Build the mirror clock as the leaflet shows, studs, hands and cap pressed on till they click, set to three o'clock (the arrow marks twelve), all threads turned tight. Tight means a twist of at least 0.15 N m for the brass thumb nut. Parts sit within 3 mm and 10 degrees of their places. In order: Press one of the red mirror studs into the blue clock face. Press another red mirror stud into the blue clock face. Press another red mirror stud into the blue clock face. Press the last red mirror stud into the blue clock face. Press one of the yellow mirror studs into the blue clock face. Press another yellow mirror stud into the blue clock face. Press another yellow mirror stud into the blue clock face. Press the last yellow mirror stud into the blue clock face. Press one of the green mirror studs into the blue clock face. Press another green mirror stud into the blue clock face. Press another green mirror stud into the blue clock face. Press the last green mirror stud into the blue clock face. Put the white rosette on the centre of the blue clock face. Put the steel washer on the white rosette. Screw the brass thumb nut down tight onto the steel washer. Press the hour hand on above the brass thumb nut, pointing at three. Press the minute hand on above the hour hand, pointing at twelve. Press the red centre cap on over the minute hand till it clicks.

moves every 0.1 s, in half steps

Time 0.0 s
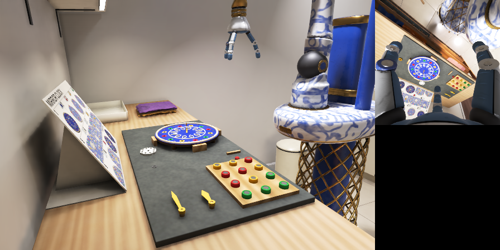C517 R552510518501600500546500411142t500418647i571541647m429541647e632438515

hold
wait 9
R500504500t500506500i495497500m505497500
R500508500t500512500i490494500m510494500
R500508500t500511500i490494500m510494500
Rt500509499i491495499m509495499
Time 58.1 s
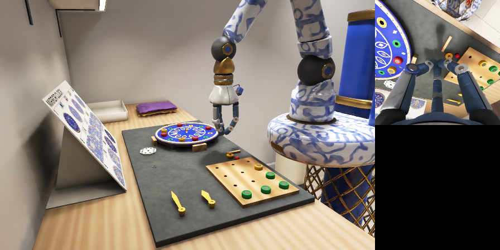C517 R527565442500600499528499404000t500491648i507504647m494504648e579442455

R518492481500492500500t500508496i490495494m510494494
R531504467500490500500t500506497i493496496m507496496
R542522455500490500500
R534546461500488500500
R519566478500488500500
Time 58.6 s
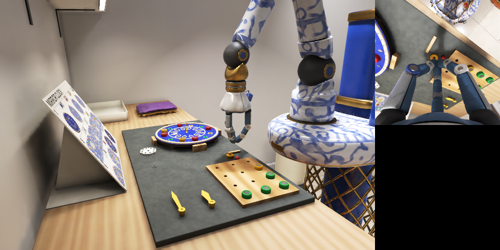C517 R535571434500600500538500407000t500493647i507504647m494503647e580442452

R507562493500490500500
R503544498500490500500
R502522499
hold
Ri494496497
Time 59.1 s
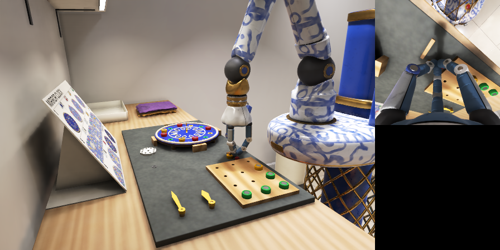C517 R535580433500600500543500410000t500493647i507504647m494503647e571446449

Rm506497497
Rt500505498
R496498501i494496497
R492498503
R489496502t500504497
R487494502
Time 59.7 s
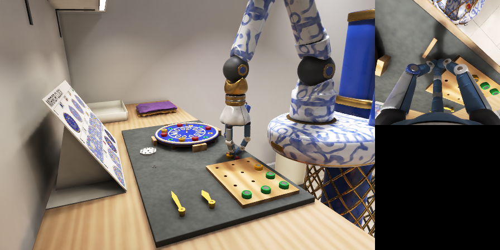C517 R534579433500600500543500410000t500492647i507504648m494504647e571446449

R484492501i495496496
R481492501
R481496501t500508496i490494494m510495494
R482498502t500513493i485491490m516492489
R482502502i484491490m516491489
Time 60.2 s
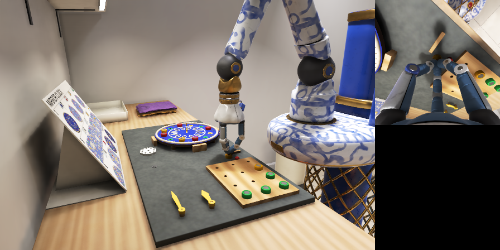C517 R529578434500600500543500410000t500493647i506503647m495503647e570447449

R482504502
R481506501t500513494m516491490
R484506501
R491500501t500510495i487493493m513493492
R498492501t500505497i493496496m508496496
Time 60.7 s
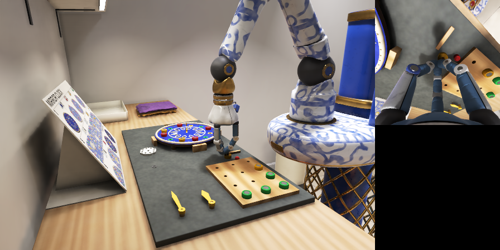C517 R525579434501600500543500410000t500494647i506503647m495504647e567448449

R500478500t500500498i498498497m503499497
R498470501t500490499i508504499m492505499
R497472499t500483499i515508499m485509499
R497482499t500484500i515509500m484510500
Rm489507501
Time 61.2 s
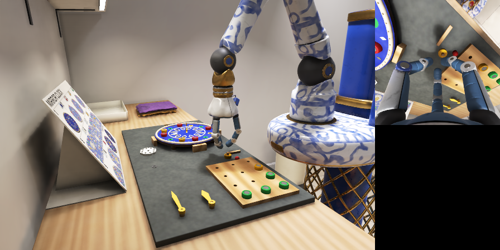C517 R525573434500600500543500410025t500478646i518509646m483510646e571446451

R498496501i505503501
R500498500m498500500
hold
Rt500501501i499500500m500499500
hold
Rt500501500i497499500m502499500
R503500501499498496500t500506500i495498500m505497500
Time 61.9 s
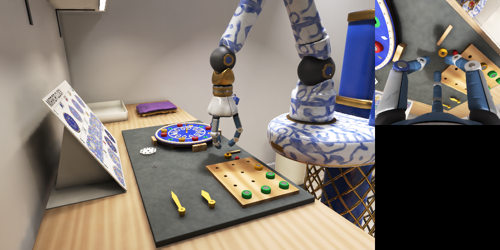C517 R525572434500600500543500410033t500476647i522512647m479512647e572445451

R507502500501498490500i495498500
R512504499498500487500t500505500i495497500m505497500
R516506499498500487500t500506500i495497500m505497500
R522508500498500487500t500505500i495497500m505497500
R526512499500500486500t500505500i495497500m505497500
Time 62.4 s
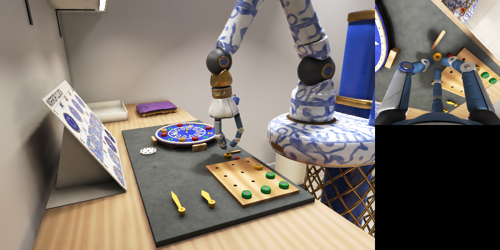C517 R529574434511599499543494410017t500484647i514508647m486508647e569447451

R526516499500500486500t500506500i495497500m505497500
R523518499498500487500t500505500i495497500m505497500
R516520499499500491500t500506500i495497500m505497500
R510520501t500506500i495497500m505497500
R504518499t500505499i495497499m505497499
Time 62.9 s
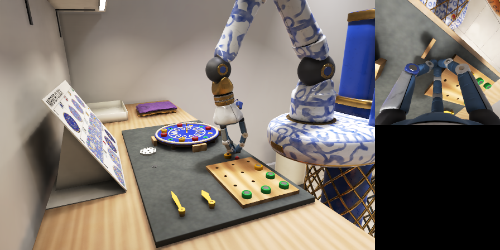C517 R534578434520598499542490410001t500492647i508505647m492505647e564449451

R500514500t500504498i495497497m505497497
R493508500t500505497i493496496m507496496
R487502502
R484500501t500505498
R484498501
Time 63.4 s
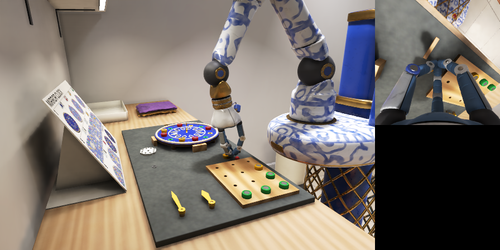C517 R532580434520598499542490410000t500493647i507504647m494504647e561451450

R478492503t500508496i490494494m510494494
R469486504t500510495i488492493m512493493
R462486504t500508496i490494494m510494494
R456490503t500509495i489493493m511493493
R456494503t500510495i487492492m512492492
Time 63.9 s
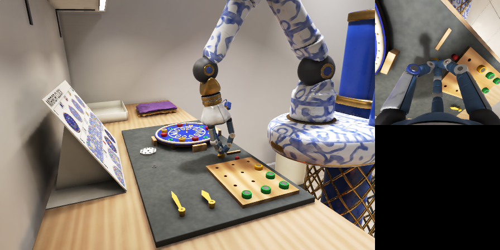C517 R524578434520598499542490410000t500494647i506504647m494504647e559453451

R461496502t500508496i490494494m510494494
R468496502t500507497i491494495m509494495
R473496503
R485488503500500507500t500503497i495497496m505497496
R500480500502500513500t500495499i503501498m497501498
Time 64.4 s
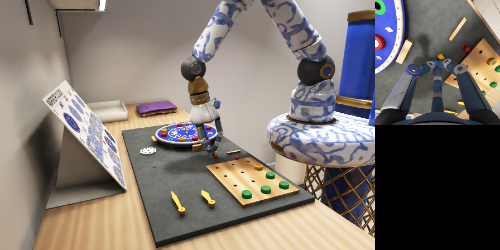C517 R516576435519598499542491410000t500493647i506504647m494504647e556454451

R513478498501500519500t500489499i509505499m491505499
R518482498502500521500t500489500i510506500m490506500
R519488499501500519500i508505501m492505501
R518492498501500516500
R511496498502500511500
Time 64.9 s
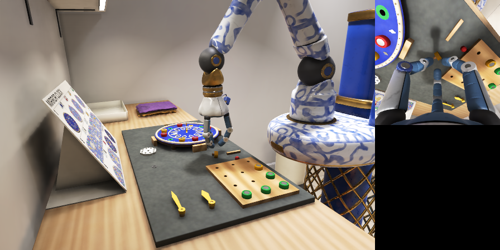C517 R519572435502600500543499410021t500481646i516509646m484509646e567447451

hold
hold
hold
hold
R503502501498500494500t500505500i496497500m504498500
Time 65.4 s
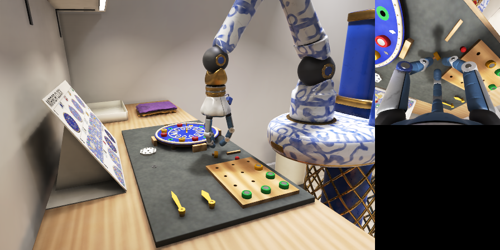C517 R520572435501600500543500410022t500481646i516510647m484510646e569447451

R506504501498500487500
R508506502498498482500t500505500i496497500m504498500
R512510499499498481500t500505500i495498500m504497500
R514514500501498483500t500505500i495498500m504497500
R514518500499498484500t500505500i495498500m504497500
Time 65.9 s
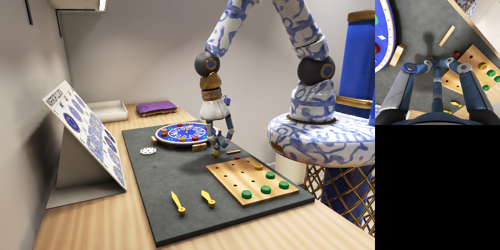C517 R523575435516599500544493410007t500490647i510506647m489506647e563450451

R512518499498498482500t500505500i495497500m505497500e472518495
R507518500499498484500t500505500i495497500m505498500
R503516501499498491500t500504500i495497500m505497500
R499512503t500503499i496497498m504498498
R491504501t500505497i493496496m507496496
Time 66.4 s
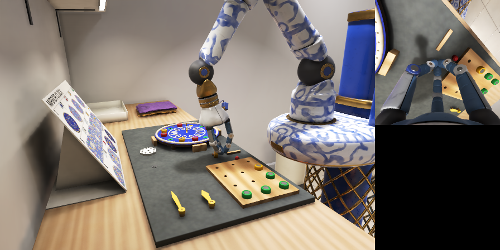C517 R524579435525597499544488411000t500493648i507504648m493504648e557454451

R481496501t500506497i493495496
R474492501
R472492502t500507497i491494495m508495496
R477496501t500511494i486492491m513492492
R481502501t500513493i484490489m516491490
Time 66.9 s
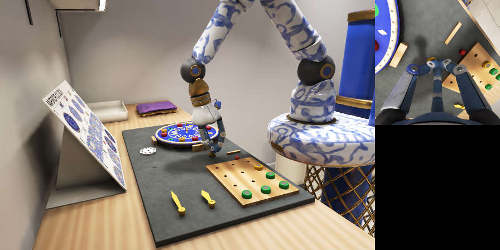C517 R518578435525597499544488411000t500494647i506504648m494504647e555456451

R487502502
R488502501
R487502502
R484504501
R488504501
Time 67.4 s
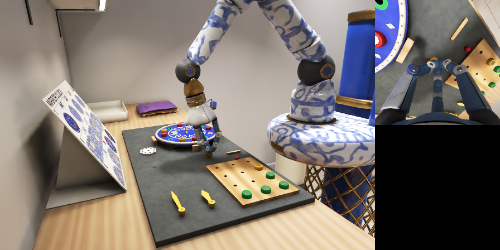C517 R514578435524597499544488411000t500495647i506504648m494504647e553457451

R496502501
hold
R504500499
R504496499
R503492501
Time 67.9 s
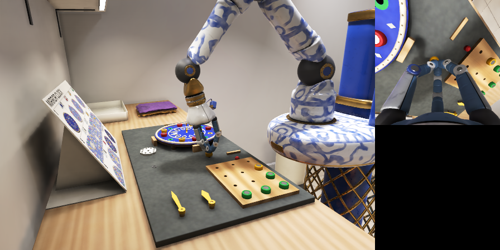C517 R515577435524597499544488411000t500494647i506504648m494504647e553457451

R503488501502500513500t500505496i492494493m508495494
R504486499501500526500t500491499i505502498m495502498
R504486499501500533500t500483500i514508499m486508499
R503492501502500532500t500483500i515508500m486509500
R503498501502500521500i512507501
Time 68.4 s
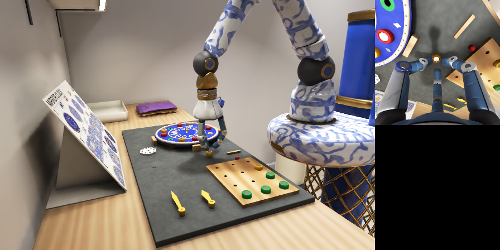C517 R515575435501600500546499411026t500478646i517510646m483510646e563450451

Rm494503501
hold
hold
hold
hold
R498508501
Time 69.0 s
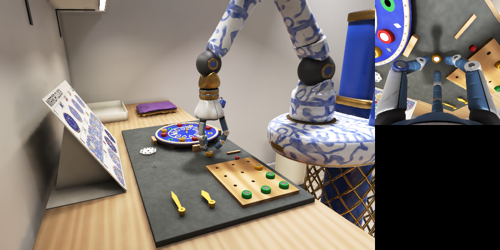C517 R515575435500600500546500411033t500475646i521512647m479512647e564449450

R499518503
R499522503
R501522502t500502500i498499500m502499500
R500518500t500504500i496498500m504498500
R500512500
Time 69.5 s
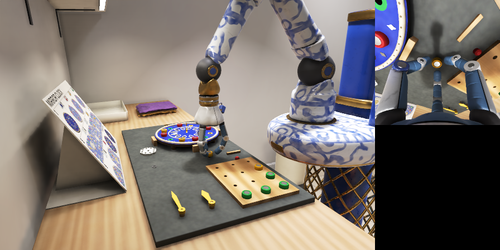C517 R515580436500600500546500411030t500477646i520511647m480511647e561452450

Rt500504500i496497500m504498500
Rt500504500i496497500m504498500
Rt500504500i496497500m504498500
Rt500504501i495498500m504497500
Rt500502501i497499500m502499500
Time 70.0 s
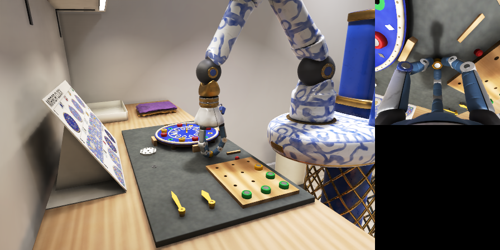C517 R515580436500600500546500411019t500482647i515508647m485509647e560452449

R500498500t500504498i493496496m507496496
R500490500t500510494i486492491m514492491
R501476502t500515491i481489487m519489487
R501458509i482490489m518490489
R501444519t500514493
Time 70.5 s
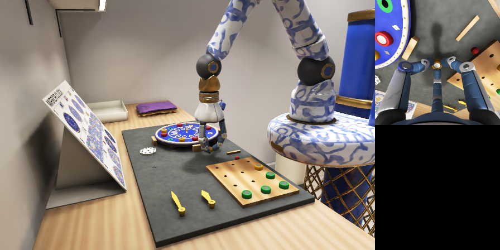C517 R515576436500600500546500411015t500484646i513507646m487508646e564450451

R504444545
R507452572m517490490
R508470591
R507488597
R509498600
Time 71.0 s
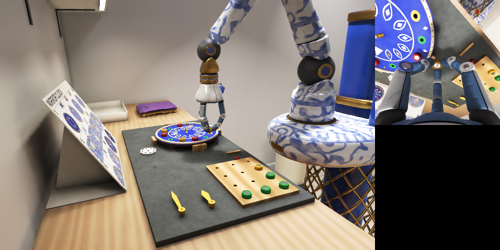C517 R516566455500600499546499411015t500484646i513507646m487508646e572444460

R510500597
R509504588
R506508573
R503512548503500501500
R503514527
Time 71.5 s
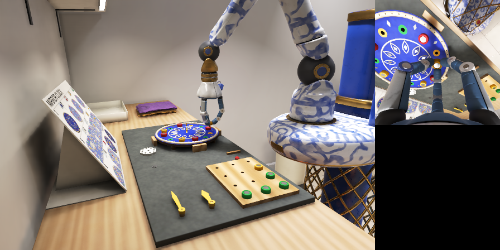C517 R518567475500600499546499411015t500484646i513507646m487508646e572444467

R502510511
R499504503
hold
hold
R502508499t500518490i479487485m521487486
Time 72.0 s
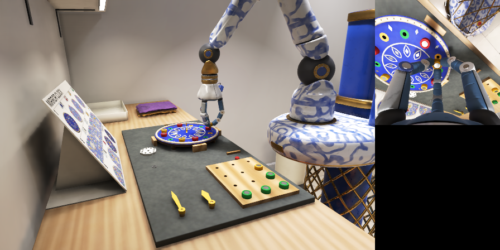C517 R519569477500600500546500411015t500484646i513507646m487508646e571445467

R502516496t500529480i466480469m534480470
R501520497t500537471i458476455m542476455
R502520499t500537471i459476455
R500518500i459475455m541475455
R500516500t500535472
